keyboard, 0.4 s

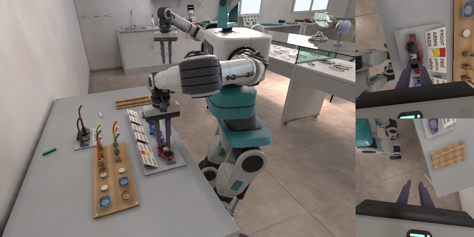R -74 313 1282, 0 100 -1, -99 0 17, 28. L -72 497 705, 0 100 -1, -95 -1 -33, 26. Base. Camera 534, -2 48 88, 100 3 0

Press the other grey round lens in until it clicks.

L> r15
